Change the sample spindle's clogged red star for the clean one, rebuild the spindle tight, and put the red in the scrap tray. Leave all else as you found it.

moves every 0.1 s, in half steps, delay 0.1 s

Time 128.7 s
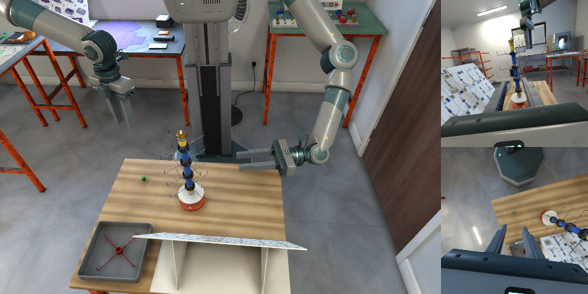C545 R416653429500600500591500458044e344554462 L511672407400500491491500600044e600616474

R491634507500456500500
R498636504498458501500e528572480
R501636504497458500500e534570478
R501636502497460500500e537570478
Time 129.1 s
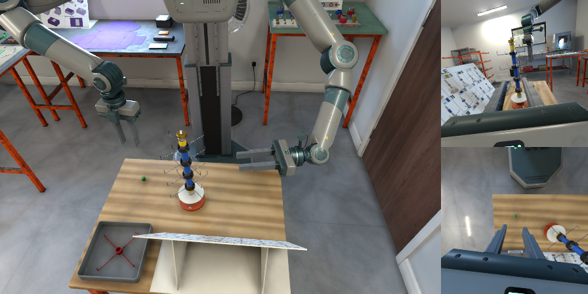C545 R415680430500600501599500486044e348566460 L511672406400500491491500600044e600616474

R501636502497460500500e539574482
R500636503499460498500e545576482
R500632503500460500500
R500614503497466500500
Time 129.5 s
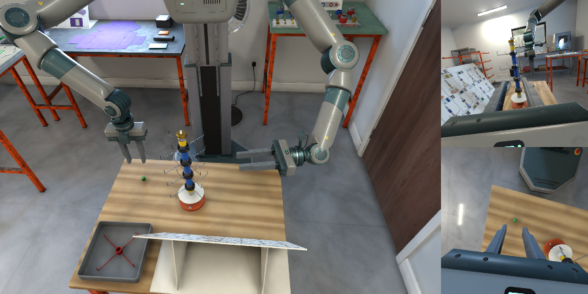C545 R415703430500600501600500510044e356579457 L511672406400500491491500600044e600616474

R501590502497472500500
R500554503497482500500
hold
R500506500
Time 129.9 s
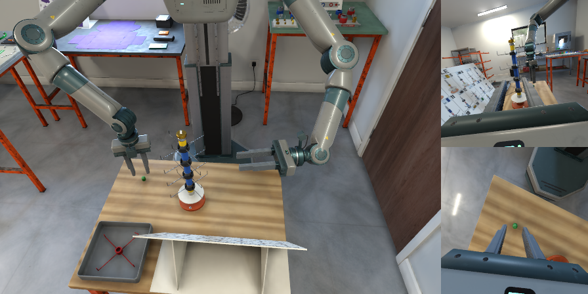C545 R415713430500600500598500520044e360586456 L511672406400500491491500600044e600616474

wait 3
R500498503
hold
R501498504
hold
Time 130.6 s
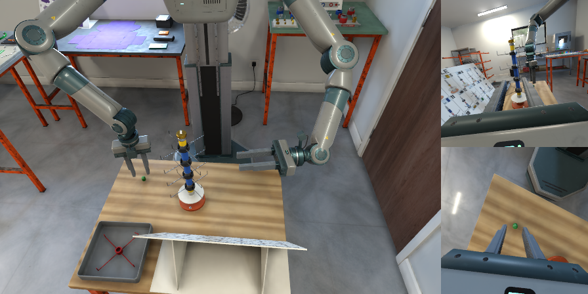C545 R415713430500600500598500520044e360586456 L511672406400500491491500600044e600616474

hold
R501498502
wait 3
R501516502
R501534502
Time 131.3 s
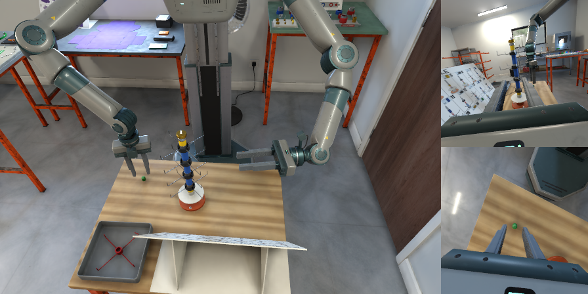C545 R416713430500600500598500520044e360587456 L511672406400500491491500600044e600616474

R501548502e525532496
R500548500e525530496
R500534503
hold
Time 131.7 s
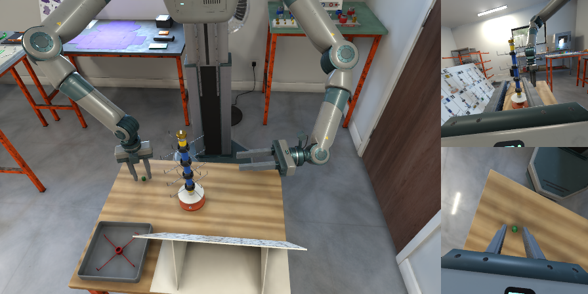C545 R416722430500600500598500520044e364592456 L511672406400500491491500600044e600616474

R500504503
R500500503500500500460
R500500503500500500460
R500498503500500500460
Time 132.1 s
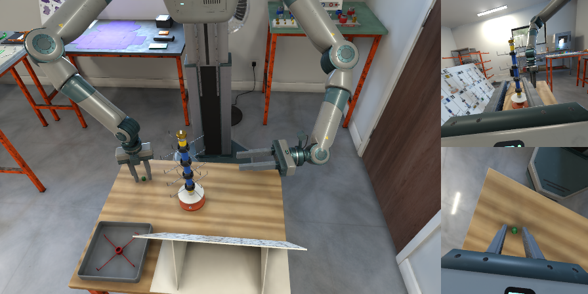C545 R416722430500600500598500520015e364592456 L511672407400500491491500600044e600616474

R500498503500500500485
hold
hold
R498472501
R498444501
